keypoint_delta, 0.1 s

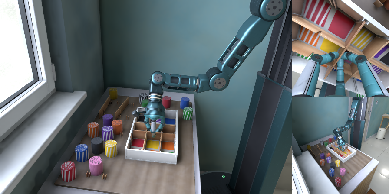R 56 655 903, 1 100 -2, 12 2 99, 4, tips 0 -14 152, 7 4 150, -8 4 151. Base. Camera 707, 1 46 89, 100 -3 0

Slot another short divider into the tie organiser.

R500499500498499476504499524t500488500i514508501m486508500 B500500500
